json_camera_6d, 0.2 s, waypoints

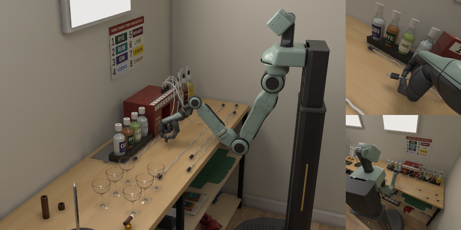R -34 135 2614, -15 98 12, -96 -17 22, 0, tips 23 44 129, 26 63 131, 8 53 76, -14 51 68. Base. Camera 1125, 0 -93 -37
{"arm": {"position": [-0.034, 0.135, 2.614], "rotation": [-0.239, 0.078, -0.968, -0.960, -0.169, 0.224], "gripper": 0.000, "thumb": [0.023, 0.044, 0.129], "index": [0.026, 0.063, 0.131], "middle": [0.008, 0.053, 0.076], "ring": [-0.014, 0.051, 0.068]}, "base": [0.000, 0.000, 0.000]}

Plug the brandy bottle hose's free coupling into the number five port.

{"arm": {"position": [-0.036, 0.089, 2.619], "rotation": [-0.232, 0.235, -0.944, -0.960, -0.213, 0.183], "gripper": 0.000, "thumb": [0.023, 0.050, 0.126], "index": [0.027, 0.055, 0.127], "middle": [0.008, 0.054, 0.076], "ring": [-0.014, 0.052, 0.068]}, "base": [0.000, 0.000, 0.000]}
